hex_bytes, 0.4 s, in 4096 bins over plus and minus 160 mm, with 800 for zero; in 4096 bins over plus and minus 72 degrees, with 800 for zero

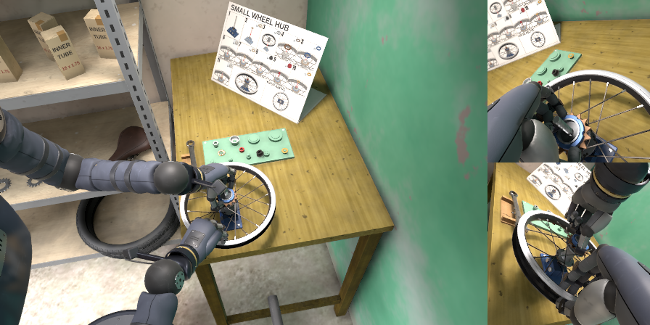R -142 819 432, 13 94 31, 36 -34 87, 9, tips 15 33 124, 21 57 126, 4 58 125, -13 59 122, -28 54 109. L -94 802 544, 21 97 -8, -42 2 -91, 27, tips 16 -15 107, 17 -70 108, 6 -43 74, -10 -40 66, -21 -39 60. Base. Camera 897, -5 77 63, 100 6 0

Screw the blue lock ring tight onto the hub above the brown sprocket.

800800800800800800FFF80080080080080080080080080080080080080080080081281B8036CF81CD2CEA481B6A67968428F67618008037DE8008007D88048007E2800800800
